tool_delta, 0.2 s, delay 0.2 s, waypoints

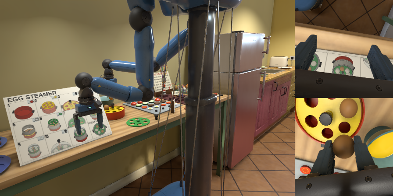R -277 303 1289, 1 100 -1, -95 1 32, 37. L -283 338 792, -1 100 0, -78 -1 -63, 94. Base. Camera 446, -1 25 97, 100 5 0

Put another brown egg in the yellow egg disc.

R500500540500500500496 L500502501499500500500 B500500500
